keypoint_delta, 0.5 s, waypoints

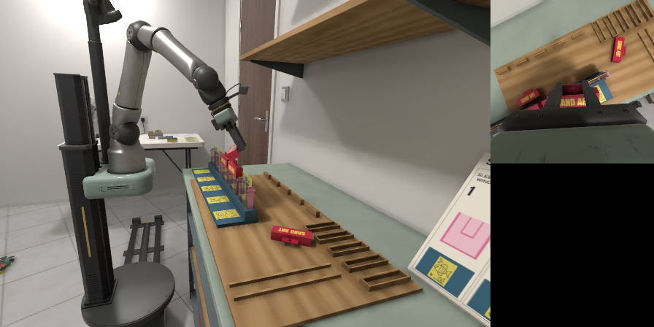R -7 145 770, 50 87 0, -5 3 -100, 39. Base. Camera 364, 1 26 97, 100 -3 0

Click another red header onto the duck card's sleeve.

R461543444581399529603397548 B500500500
